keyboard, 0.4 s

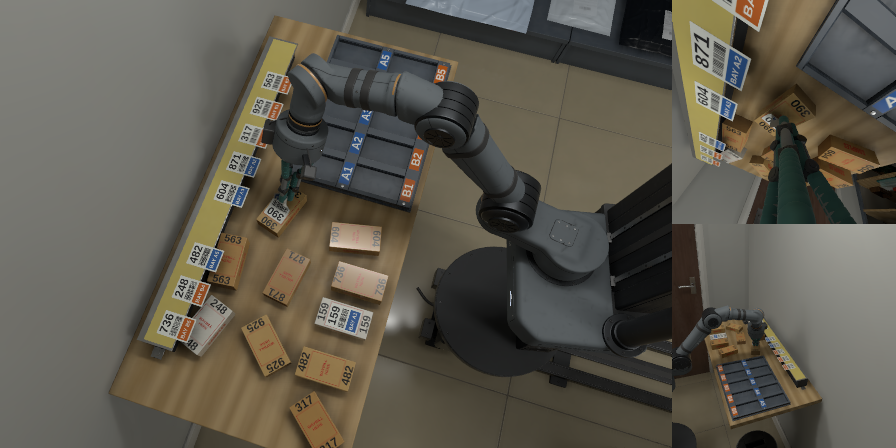R -108 1023 439, -24 91 -33, 53 41 74, 4. Camera 1028, 0 94 34, 100 0 0

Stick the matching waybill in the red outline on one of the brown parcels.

> d1 f15 w1 i2 j2 x4
